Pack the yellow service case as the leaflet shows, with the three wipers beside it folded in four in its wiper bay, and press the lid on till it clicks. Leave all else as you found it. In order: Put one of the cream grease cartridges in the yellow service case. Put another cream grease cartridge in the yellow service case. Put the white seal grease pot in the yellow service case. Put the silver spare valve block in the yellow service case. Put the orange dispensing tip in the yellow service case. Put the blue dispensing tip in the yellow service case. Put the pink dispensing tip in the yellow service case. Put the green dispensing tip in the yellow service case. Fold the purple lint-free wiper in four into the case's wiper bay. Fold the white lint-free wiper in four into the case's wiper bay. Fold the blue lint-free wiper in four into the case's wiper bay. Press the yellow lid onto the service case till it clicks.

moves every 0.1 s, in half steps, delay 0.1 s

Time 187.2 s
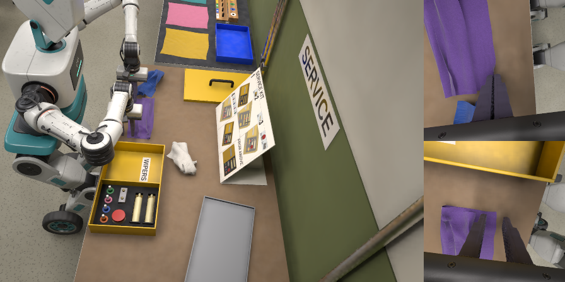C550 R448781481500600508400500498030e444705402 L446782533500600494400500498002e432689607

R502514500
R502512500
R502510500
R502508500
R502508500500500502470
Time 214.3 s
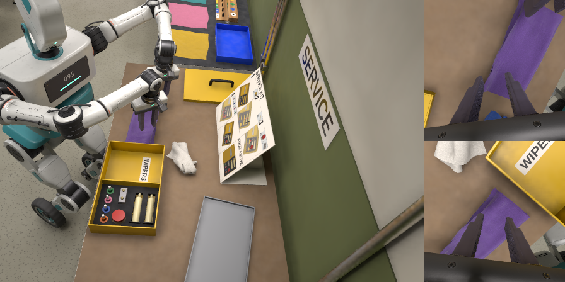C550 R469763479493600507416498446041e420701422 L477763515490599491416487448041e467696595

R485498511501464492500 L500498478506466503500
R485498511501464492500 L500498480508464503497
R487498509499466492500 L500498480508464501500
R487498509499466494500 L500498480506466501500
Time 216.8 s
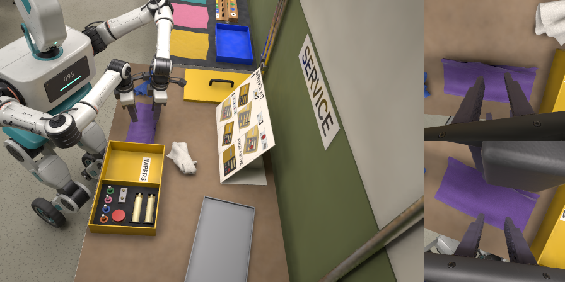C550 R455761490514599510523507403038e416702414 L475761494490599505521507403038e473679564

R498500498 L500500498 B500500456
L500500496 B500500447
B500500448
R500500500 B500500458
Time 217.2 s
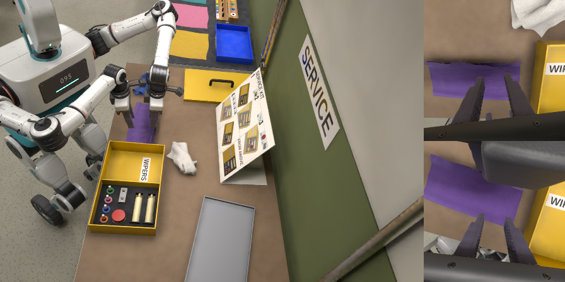C550 R452761477515599508509507401038e402702407 L473761479491599506508507401038e481679546

B500500476
hold
R502500502 L502500504
hold
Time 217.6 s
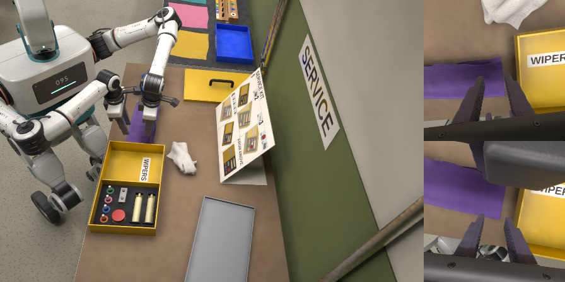C550 R450761472516598508503507400038e397702405 L471761473491599507501507400038e483679541

hold
hold
R500510500 L500510500
R502522500 L500520498
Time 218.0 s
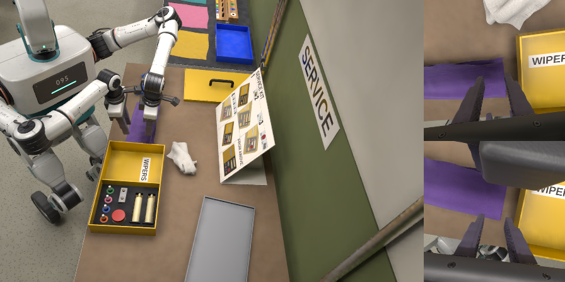C550 R450761472516598508503507400038e398702405 L471761473491599507502507400038e483679542

R502538498 L500538496
R502552496 L501552494
R502560496 L500560496
R502556498 L500558496
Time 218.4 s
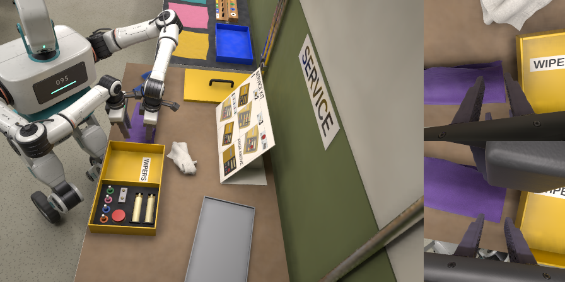C550 R451769472515599507503507400038e398706405 L471769472491599507502507400038e484682540

R500542500 L500544498
R500528500 L500526500
R500514500 L500512500
hold
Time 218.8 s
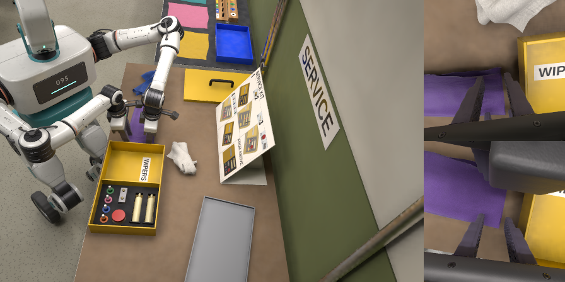C550 R451779472515599508503507400038e398711404 L471779472491599507502507400038e486686537

hold
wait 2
R500504500 L500504500
R500512500 L500510500
R500516502 L500516500
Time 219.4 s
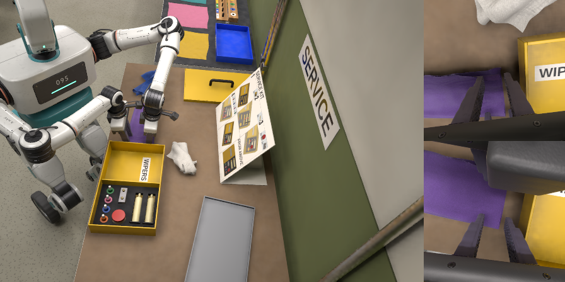C550 R451780472516599507503507400038e398711404 L471780472491599507502507400038e486687537

R502516502 L500518500
R502514500
R502514500 L500504500
L500502500
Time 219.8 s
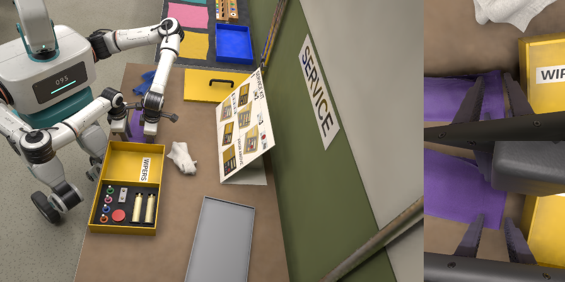C550 R451781472516599507503507400038e399712405 L471782472491599507502507400037e486687537

R502510500 L500504500
R502508500502500500462 L500506502500500500462
hold
hold
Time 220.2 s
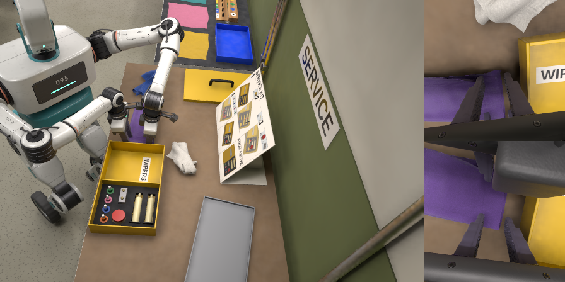C550 R451781472515599506503506400038e399712405 L471782472492599506502506400037e486687537

hold
hold
L502506500
hold
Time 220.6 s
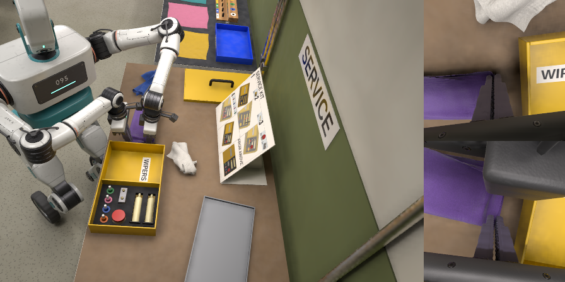C550 R451781472516598507503506400004e399712405 L471782472491599507502507400002e486687537

R498510504 L502508500
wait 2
R498504504 L502500502
R497494506500498502500 L502492504498500500500
R497480508498500502500 L501474506496500500500
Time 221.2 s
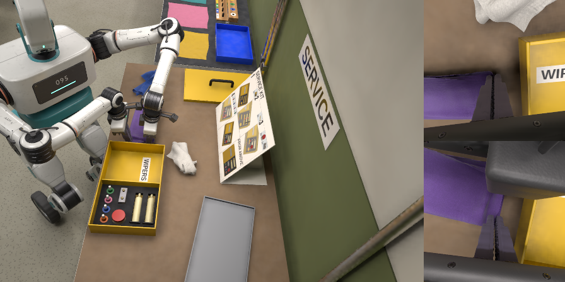C550 R451780472516598507503507400003e399711405 L471782472491599507502507400002e486687538

R495466508496500502500 L501456508496498500500
R497452508494500499500 L503448508496498502500
R497450508494500501500 L503448508496500502500
R497452510496500502500 L503450508494500499500
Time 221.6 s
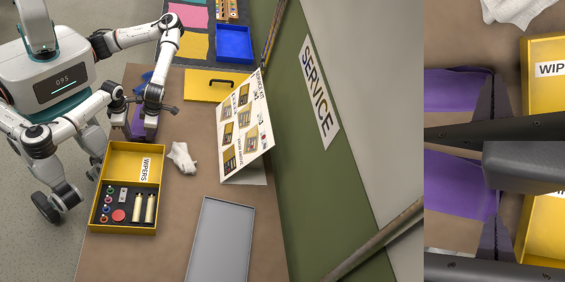C550 R451772474516599504503503400002e400705408 L472772474491600503502503400002e485684544

R497456508496500502500 L501452508
R497466506 L501464506498498500500
R498478504 L502478504498498500500
hold
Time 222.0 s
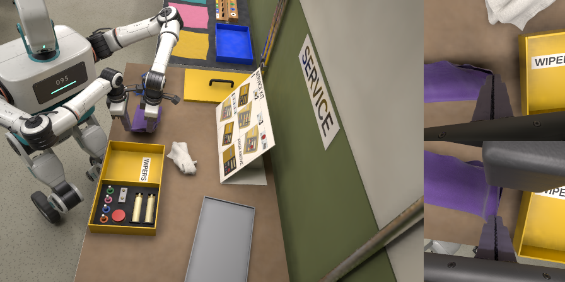C550 R451764475515599501503501400002e401701410 L471764475491600501503501400002e484683548

R498498500 L502498500
hold
hold
R498492500 L504492500
R498482502 L502480502
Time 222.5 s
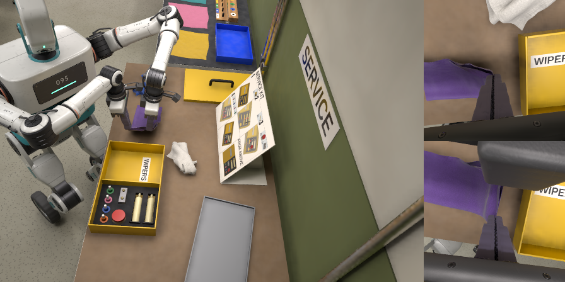C550 R451763475515599502503501400002e401700410 L471763476490600500503500400002e484682550

R498464502 L502464502
R500450504 L502450504
R499440506 L501442506e485476511
R497438506 L501440506
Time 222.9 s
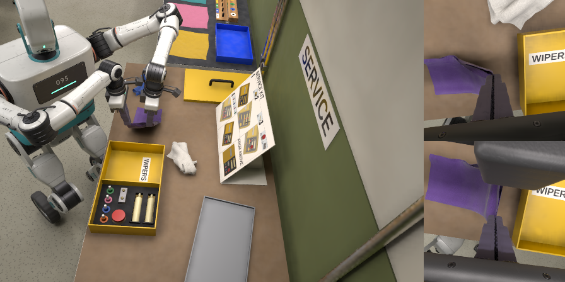C550 R451754476515599502503501400002e400695412 L471754477491600500503500400002e482679552

R497438506498500500500 L499438506
R498438504 L500438504
R498438498 L500436498
R499438490 L501438492
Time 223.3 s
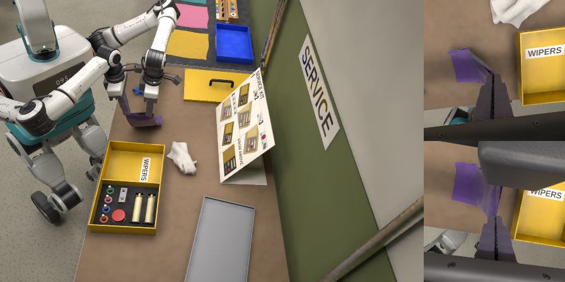C550 R450740477516599501503500400002e399689415 L471740478491600500503500400002e479675553

R499438486 L501438486
R499438486e483460507 L501438486
R499438486e477450508 L501438486
R499440484e477456508 L501440484
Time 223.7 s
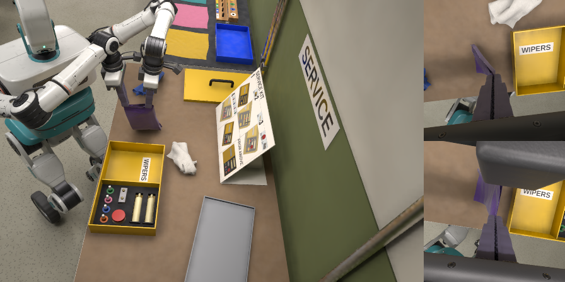C550 R450726474515599501504500400002e396680416 L471727475491600500503500400002e476670549

R498446476e474458504 L500446474
R499454466e472464496 L501452464
R500460456e477478488 L500458456
R501466448 L500468450
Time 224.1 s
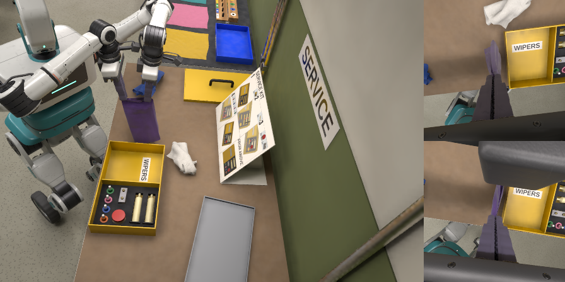C550 R450715468516599501504500400002e390673416 L471715469491600500503500400002e473665540

R499480444 L501482444
R499496444 L501496444
R499514444 L501512444
R499526448 L501524448
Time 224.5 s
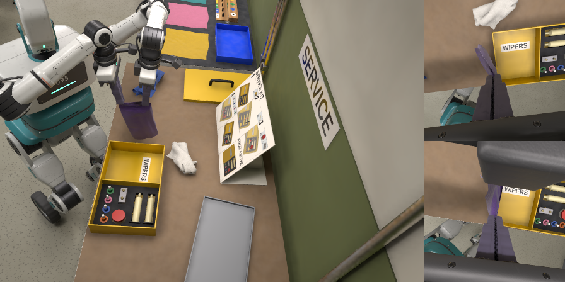C550 R450712458516599501504501400002e387674411 L471712459491600500503501400002e471664531

R499538466 L501538464
R499546484 L501548484
R500540496 L502540496e506506505
R498526498 L502526498
